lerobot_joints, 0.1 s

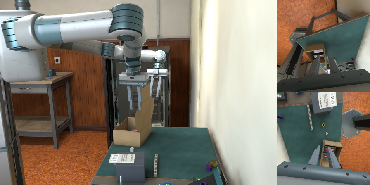R joints 96 37 -114 119 -99 62 -155, 530 -133 1076, 7 12 -99, -85 52 0, 30. L joints 73 24 -78 49 110 -89 -100, 702 150 1052, -30 -48 -82, 85 -53 0, 30. Torso joints 912. Base. Camera 280 -1302 1418, 21 95 -22, 97 -23 -3
{"right_j1.pos": 96.2, "right_j2.pos": 36.7, "right_j3.pos": -113.9, "right_j4.pos": 119.0, "right_j5.pos": -99.4, "right_j6.pos": 62.5, "right_j7.pos": -154.7, "right_grip.pos": 24, "left_j1.pos": 73.0, "left_j2.pos": 24.1, "left_j3.pos": -78.3, "left_j4.pos": 49.5, "left_j5.pos": 109.7, "left_j6.pos": -88.6, "left_j7.pos": -99.6, "left_grip.pos": 24, "t1.pos": 911.9, "forward.pos": 0.0, "left.pos": 0.0, "turn_left.pos": 0.0}

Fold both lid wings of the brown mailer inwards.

{"right_j1.pos": 92.9, "right_j2.pos": 35.4, "right_j3.pos": -115.5, "right_j4.pos": 116.7, "right_j5.pos": -102.8, "right_j6.pos": 60.2, "right_j7.pos": -154.5, "right_grip.pos": 24, "left_j1.pos": 70.4, "left_j2.pos": 23.1, "left_j3.pos": -78.7, "left_j4.pos": 49.9, "left_j5.pos": 108.7, "left_j6.pos": -85.8, "left_j7.pos": -99.7, "left_grip.pos": 24, "t1.pos": 918.6, "forward.pos": 0.1, "left.pos": 0.0, "turn_left.pos": 0.0}
